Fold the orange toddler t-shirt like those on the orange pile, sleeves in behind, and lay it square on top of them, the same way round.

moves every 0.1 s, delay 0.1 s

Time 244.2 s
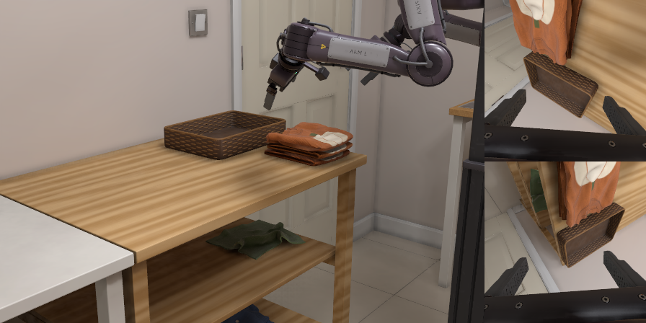C517 R586577732430571506443450435108e680545671 L523577659484571569444550434110e600546579

hold
hold
hold
hold
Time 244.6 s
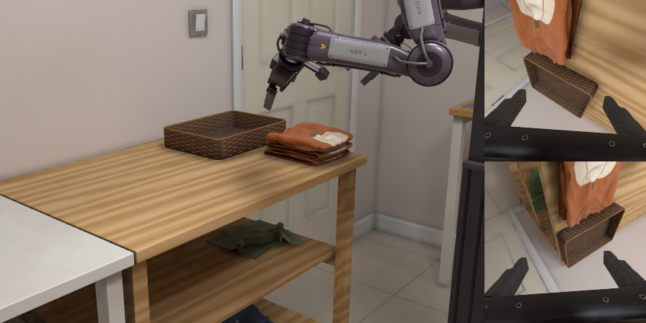C517 R586577732430571506443450435108e680545671 L523577659484571569444550434110e600546579

hold
hold
hold
hold
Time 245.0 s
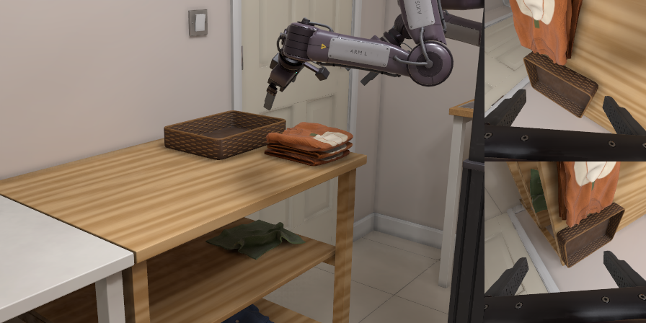C517 R586577732430571506443450435108e680545671 L523577659484571568444550434110e600546579

done
